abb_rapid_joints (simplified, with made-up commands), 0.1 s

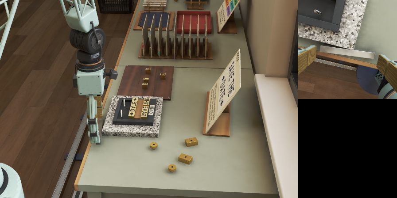R joints 31 27 141 -2 11 50, 436 -245 22, 0 -1 -100, -98 -18 0, 144. Torso joints 54. Base. Camera -830 -664 923, 84 15 -51, 17 -99 -2
MoveAbsJ [30.9,27.0,141.5,-1.6,11.5,50.2], v10, fine, tool0;
g_MoveTo 144.4;
Set_torso [53.9];
Set_base [0.0,0.0,0.0];

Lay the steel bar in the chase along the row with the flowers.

MoveAbsJ [31.1,27.5,141.5,-0.1,11.0,48.5], v60, fine, tool0;
Set_base [0.1,0.1,0.0];
